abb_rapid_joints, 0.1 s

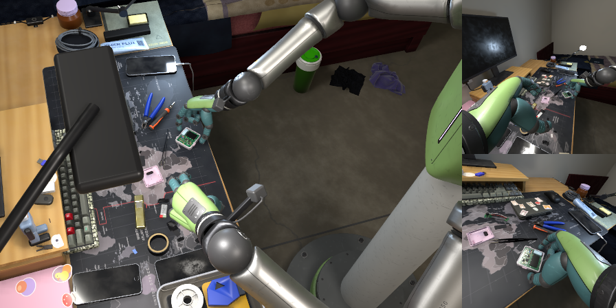R joints 62 20 -97 69 25 -40 107, 657 -33 15, 10 40 -91, 96 -28 -1, 39, tips 15 10 124, 15 85 125, 6 43 68, -10 42 59, -21 40 54. L joints 16 49 -8 105 84 -57 6, 536 255 243, 2 -60 -80, -94 26 -22, 69, tips 15 -5 125, 24 -89 125, 6 -89 125, -10 -40 66, -22 -39 59. Camera 396 734 1144, 10 -54 -83, -96 -28 7
T_ROB_R: MoveAbsJ [61.8,20.5,-96.5,69.1,25.5,-40.1,107.0], vmax, fine, tool0;
T_ROB_R: g_MoveTo 39.0;
T_ROB_R: Set_thumb [14.9,9.9,124.2];
T_ROB_R: Set_index [15.5,84.6,125.3];
T_ROB_R: Set_middle [6.2,43.1,67.8];
T_ROB_R: Set_ring [-9.9,41.8,58.8];
T_ROB_R: Set_little [-21.3,39.9,53.6];
T_ROB_L: MoveAbsJ [16.0,49.4,-8.0,104.9,84.1,-57.4,6.4], vmax, fine, tool0;
T_ROB_L: g_MoveTo 68.7;
T_ROB_L: Set_thumb [15.1,-5.0,124.6];
T_ROB_L: Set_index [23.5,-88.5,125.5];
T_ROB_L: Set_middle [5.9,-88.8,125.4];
T_ROB_L: Set_ring [-10.2,-40.0,65.7];
T_ROB_L: Set_little [-21.6,-39.4,59.4];

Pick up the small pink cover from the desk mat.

T_ROB_R: MoveAbsJ [61.9,20.6,-96.5,69.3,25.6,-40.3,106.9], vmax, fine, tool0;
T_ROB_R: g_MoveTo 40.4;
T_ROB_R: Set_thumb [15.0,8.7,124.2];
T_ROB_R: Set_index [14.9,85.5,125.3];
T_ROB_R: Set_middle [6.2,43.5,72.4];
T_ROB_R: Set_ring [-9.9,41.2,63.0];
T_ROB_R: Set_little [-20.7,39.3,57.6];
T_ROB_L: g_MoveTo 68.4;
T_ROB_L: Set_thumb [15.2,-5.1,124.6];
T_ROB_L: Set_index [23.6,-88.9,125.5];
T_ROB_L: Set_middle [5.9,-89.1,125.3];
T_ROB_L: Set_ring [-10.2,-40.0,65.2];
T_ROB_L: Set_little [-21.0,-39.6,58.5];
